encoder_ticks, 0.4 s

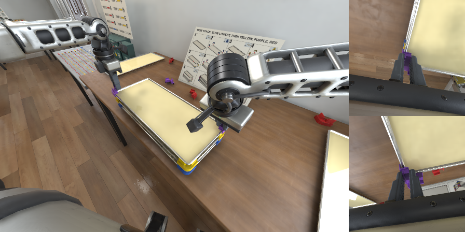R joints 104 16 -100 115 -100 94 -53, 399 -47 990, 37 -21 -91, 49 87 0, 12. L joints 109 58 -112 76 -79 87 -14, 498 408 988, 0 0 -100, -49 -87 0, 12. Torso joints 406. Base. Camera 117 24 1281, 67 21 -71, 29 -96 0
3236,2235,913,3354,913,3121,1442,12,3290,2710,768,2913,1148,3035,1893,12,406,0,0,2048

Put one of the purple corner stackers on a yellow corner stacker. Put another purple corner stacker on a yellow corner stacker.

3227,2227,906,3349,902,3116,1448,0,3280,2709,769,2915,1148,3023,1895,0,406,0,0,2048
